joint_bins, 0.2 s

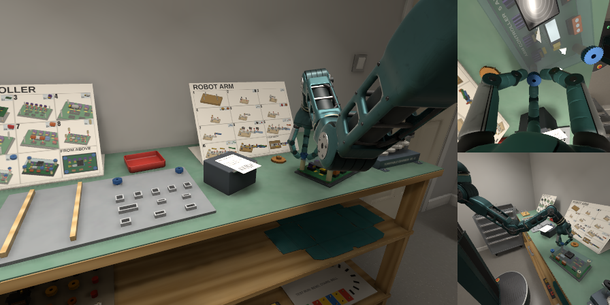R joints 29 37 81 -10 -79 -165, 555 -280 73, 0 0 -100, -71 71 0, 25, tips 0 -21 152, 18 11 151, -18 10 152. Torso joints 676. Base. Camera -7 290 365, 83 -43 -36, -45 -89 3

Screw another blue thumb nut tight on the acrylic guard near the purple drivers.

127 128 128 125 127 132 37 128 130 128 129 128 128 130 126 128 128 128 128 128
